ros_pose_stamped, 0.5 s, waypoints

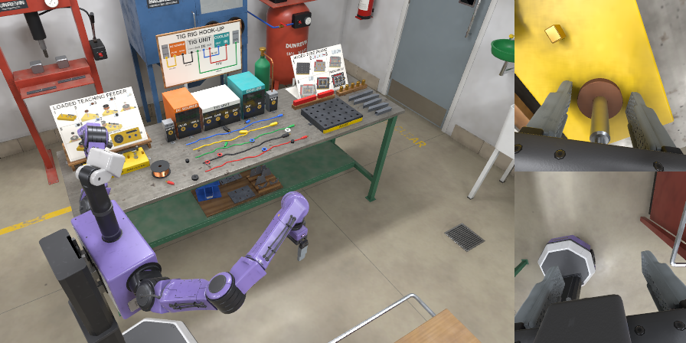R 516 -402 1122, 0 0 -100, 0 -100 0, 94. L 232 737 903, 0 0 -100, -73 -68 0, 64. Base. Camera -111 -973 2197, 48 58 -65, 77 -64 0
right_pose: {position: {x: 0.5163, y: -0.4025, z: 1.1223}, orientation: {x: -1.000, y: 0.000, z: 0.000, w: 0.000}}
right_gripper: {position: 0.0940}
left_pose: {position: {x: 0.2317, y: 0.7373, z: 0.9027}, orientation: {x: -0.918, y: 0.397, z: 0.000, w: 0.000}}
left_gripper: {position: 0.0644}
base: {forward: 0.0000, left: 0.0000, turn_left: 0.000}

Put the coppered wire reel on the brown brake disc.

right_pose: {position: {x: 0.5166, y: -0.4023, z: 1.1227}, orientation: {x: -1.000, y: 0.000, z: 0.000, w: 0.000}}
left_pose: {position: {x: 0.2318, y: 0.7374, z: 0.9225}, orientation: {x: -0.918, y: 0.397, z: 0.000, w: 0.002}}
base: {forward: -0.0001, left: 0.0000, turn_left: -0.001}
